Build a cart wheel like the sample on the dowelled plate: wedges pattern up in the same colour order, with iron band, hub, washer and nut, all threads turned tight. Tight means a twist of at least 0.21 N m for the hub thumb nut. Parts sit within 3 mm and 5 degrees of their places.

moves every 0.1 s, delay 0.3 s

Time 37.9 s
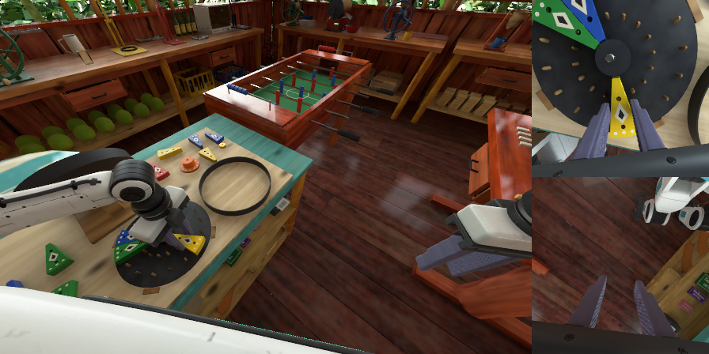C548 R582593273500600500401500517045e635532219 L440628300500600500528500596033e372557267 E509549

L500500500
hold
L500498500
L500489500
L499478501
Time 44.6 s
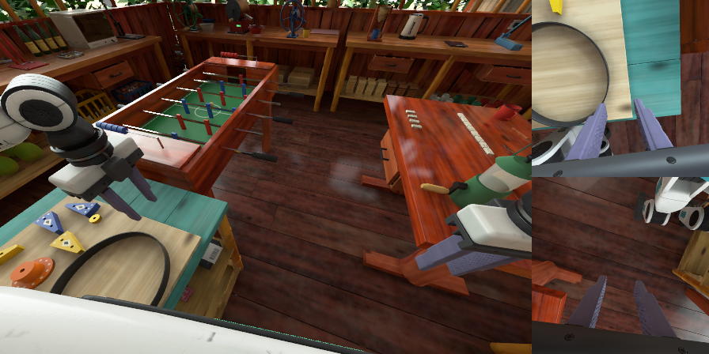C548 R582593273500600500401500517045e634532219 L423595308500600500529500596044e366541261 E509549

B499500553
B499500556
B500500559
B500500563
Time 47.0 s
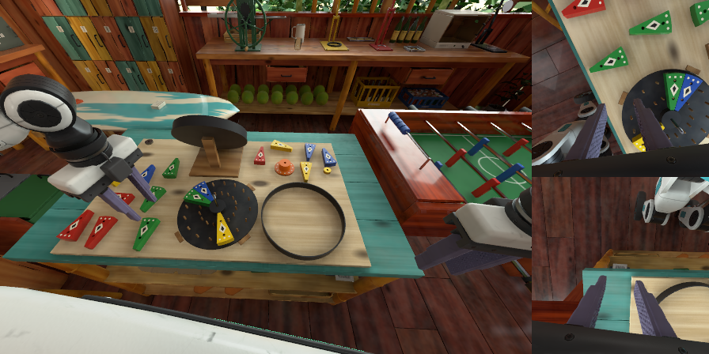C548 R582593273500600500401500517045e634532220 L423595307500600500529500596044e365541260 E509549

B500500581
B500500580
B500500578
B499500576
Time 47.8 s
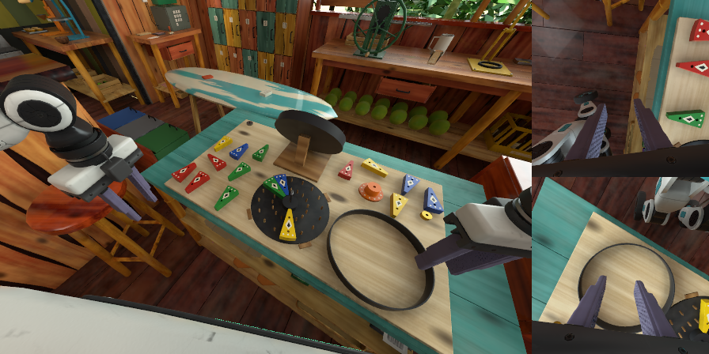C548 R582593273500600500401500517045e634532220 L423595307501600500529500596044e366541260 E509549

B500500564
B499500561
B499500557
B500500553
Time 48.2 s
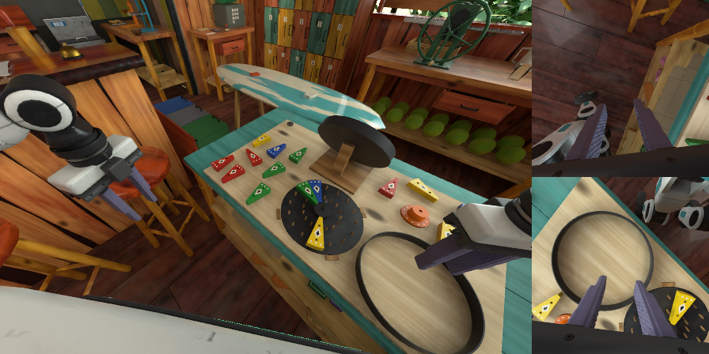C548 R582593273500600500401500517045e634532220 L423595307501600500529500596044e365541260 E509549

B500500550
L501500501 B500500547
R500500499 B500500543
B500500539
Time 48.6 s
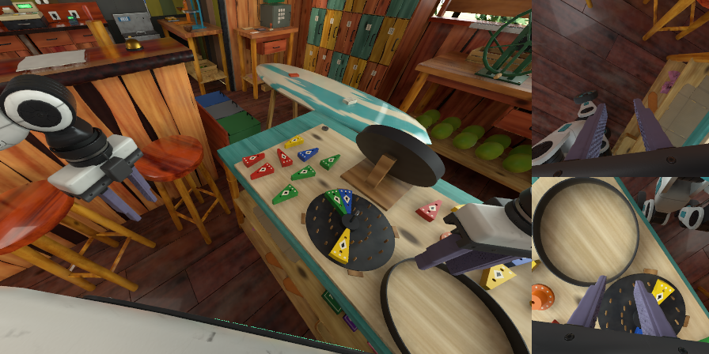C548 R582593273500600500401500517045e635532220 L423595307501600500529500596044e366541261 E509549

B500500535
B499500531
R501500500 B499500526
B500500522
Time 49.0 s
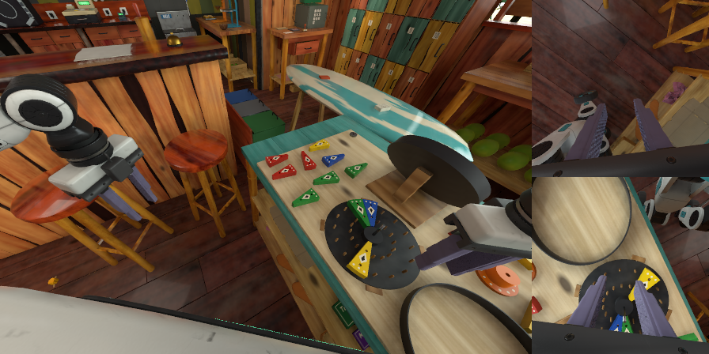C548 R582593273500600500401500517045e634532220 L423595307500600500529500596044e366541261 E509549

B500500518
R500500500 L501500501 B500500514
R500500499 B500500509
B500500505
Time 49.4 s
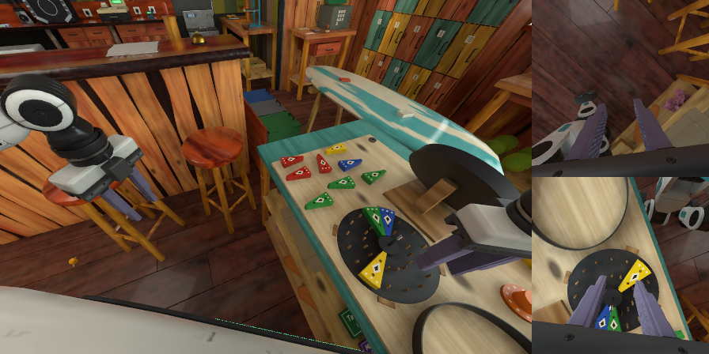C548 R582593273500600500401500517045e635532220 L423595308500600500529500596044e366541261 E509549

hold
hold
hold
E491500
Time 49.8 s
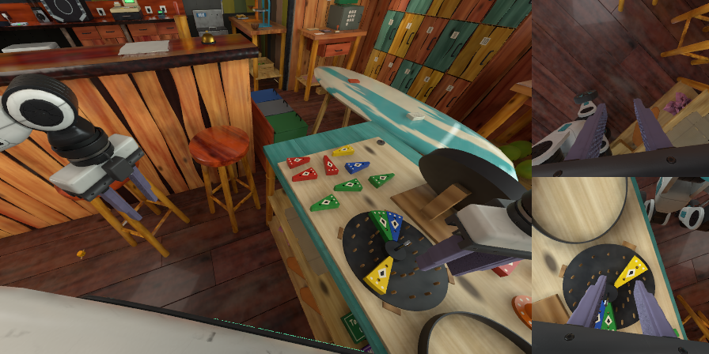C548 R582593273500600500401500517045e635532219 L423595308500600500529500596044e366542261 E509549

E467500
E436500
E412501
E407501
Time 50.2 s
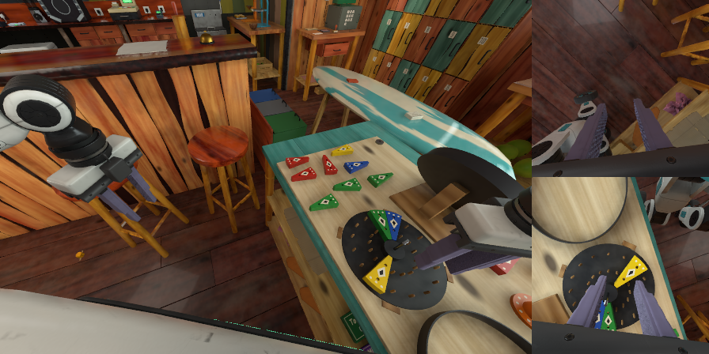C548 R581593274500600500401500515045e635532222 L422595306500600500527500596044e365542259 E508549

E424501
hold
hold
hold
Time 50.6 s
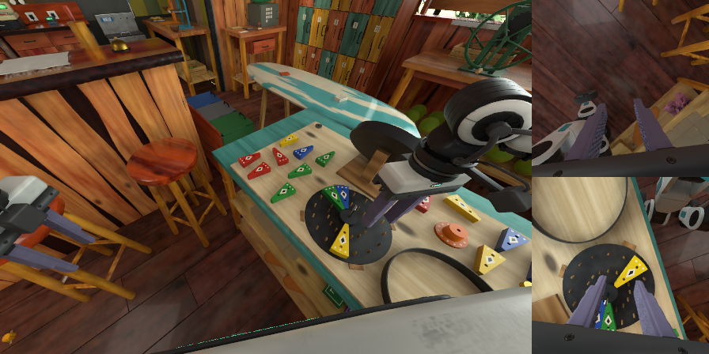C548 R560593300500600500402500480045e629532269 L400595275500600500493500600044e363542211 E488549

hold
hold
hold
hold
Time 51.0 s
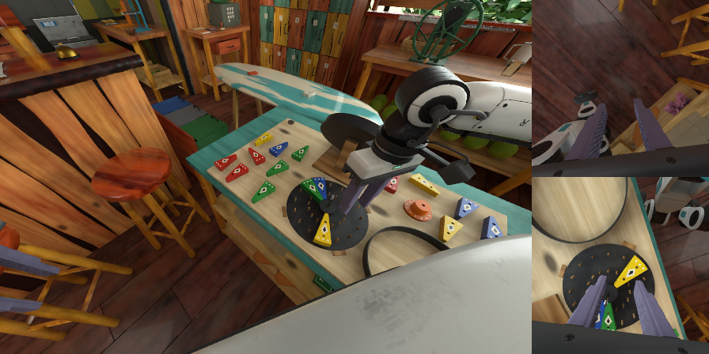C548 R552593306500600500405500469045e623532284 L395595264500600500482500598044e366542196 E482549

R512503500500504500500
R526507500500510500500
R539511500500514500500
R546514501500517500500
R550515501500519500500
R551514501500519499500
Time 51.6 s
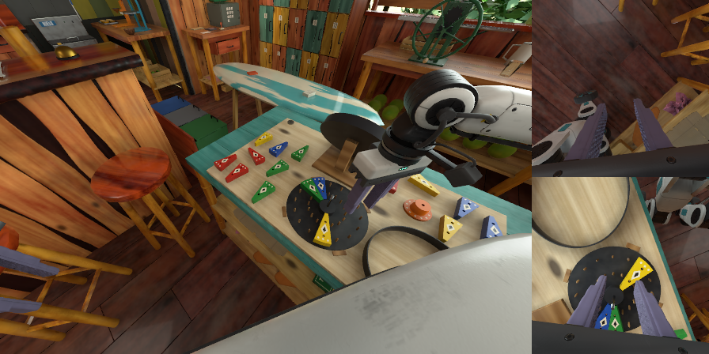C548 R558595306500600500403500476045e627533278 L395595264501600500482500598044e366542196 E482549

R551514501500519499500e506503456
R551514501500519500500e504503460
R550514501500519500500e502503464
R551514501500518499500e500502472
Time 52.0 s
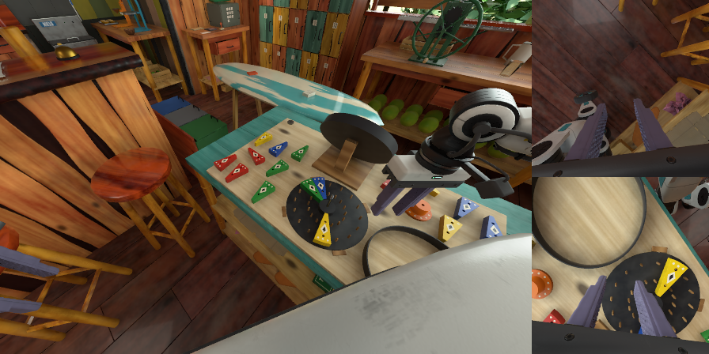C548 R579601307500600500400500503045e634535256 L395595264501600500482500598044e366542196 E482549

R550514501501518499500
R550515501500519499500
R551514501500519499500
R551514501500519499500e499501490
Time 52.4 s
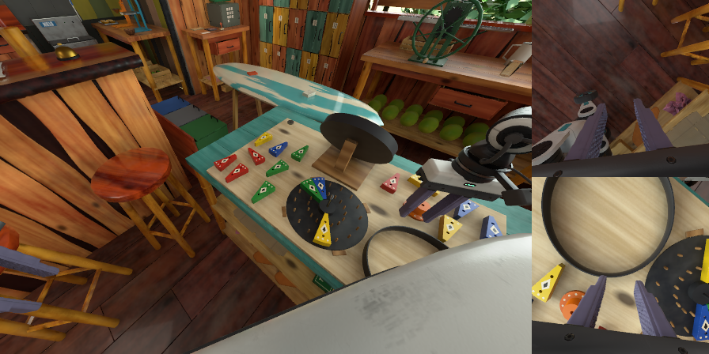C548 R601607307499600499405499531045e635536240 L395595264501600500482500598044e366542196 E482549

R550514501500519499500e499505494
R548515501500518499500
R538517502501514499500
R525517501501509499500
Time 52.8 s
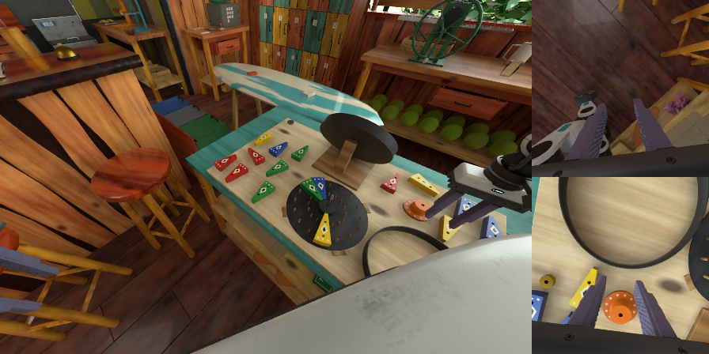C548 R624614307499600500418500557045e635536234 L395595264500600500482500598044e366542196 E482549

R513510500500504499500
R504503500
hold
hold
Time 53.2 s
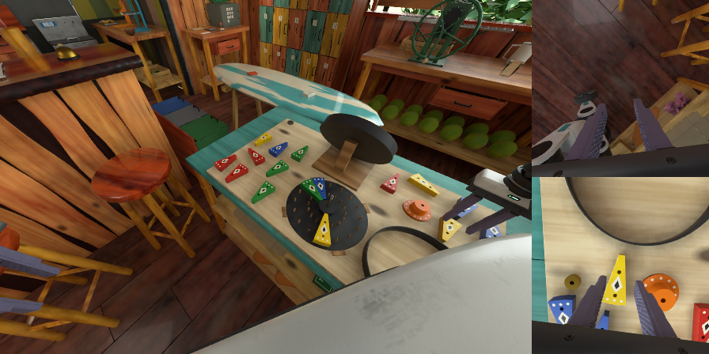C548 R640621308500600500432500574045e634537235 L395596264500600500482500598044e366542196 E482549

hold
hold
R500509500
R499518501
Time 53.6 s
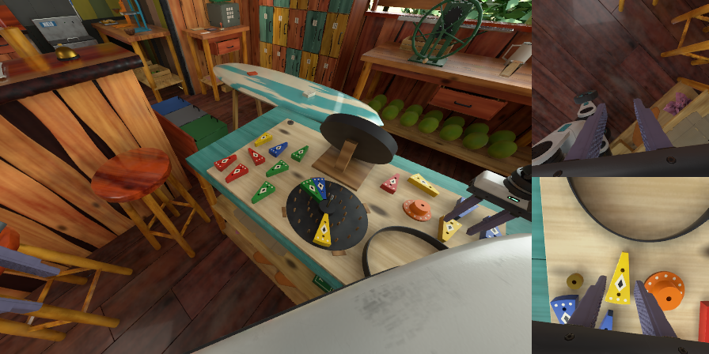C548 R641622308500600500433500574045e635537235 L395596264500600500482500598044e366542196 E482549

R499520501e500505504
R500517501e500505502
R500510500501501500500e500501501
hold
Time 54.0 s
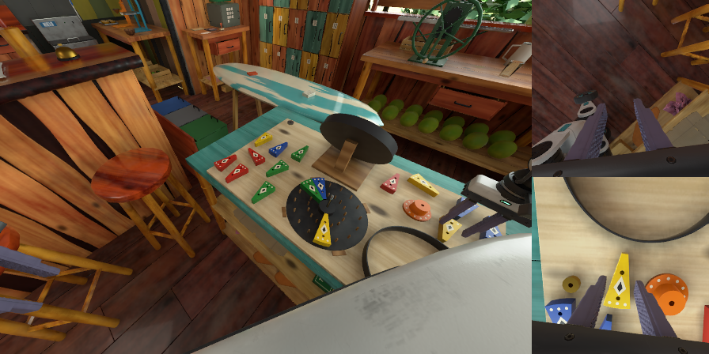C548 R641627308500600500433500574045e635537236 L395596264500600500482500598044e366542196 E482549

hold
R500500500500500500460
R500500500500500500460
R500500500500500500460
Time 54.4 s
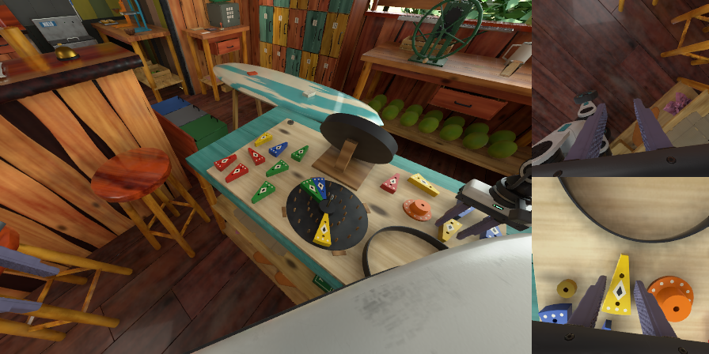C548 R641630308500600500433500575045e635538237 L395595264500600500482500598044e366542196 E482549

hold
R500500500500500500465
hold
R500498500
R500488500
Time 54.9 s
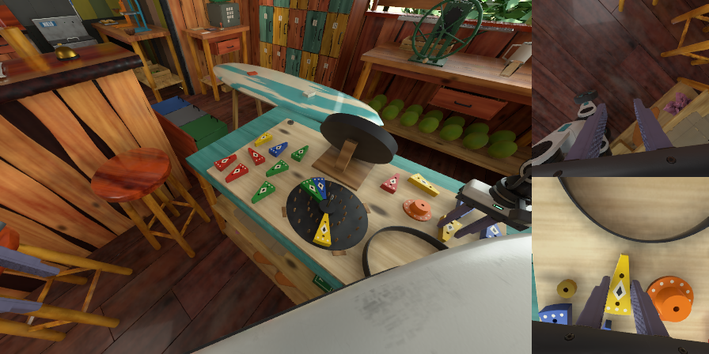C548 R641630308500600500433500575034e635538237 L395595264500600500482500598044e366542196 E482549

R499478500
R491473502500504500500
R481473503499508501500e500500498
R471483505499512500500e500503502
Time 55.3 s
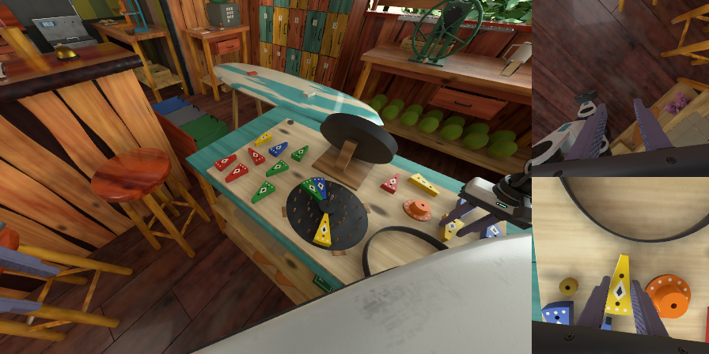C548 R641627308500600501433500575034e635537236 L395595264500600500482500598044e366542196 E482549

R463494507500516500500
R459499508500518501500
R458500508500518501500
R458500508500518501500
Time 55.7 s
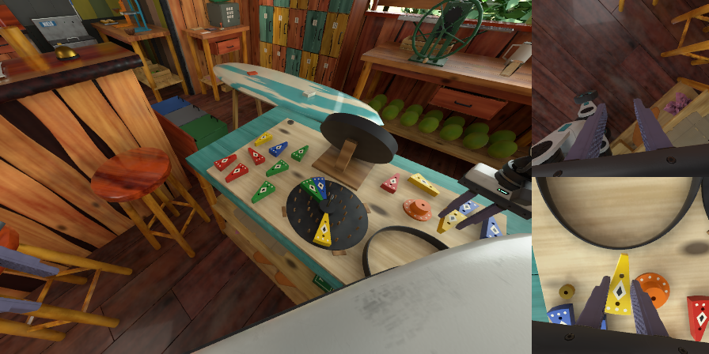C548 R631618310501600500445500583034e635537235 L395595264500600500482500598044e366542196 E482549

R459500508500518500500
R459500508500518500500e499504522
R458500508500518501500
R459500508500518501500
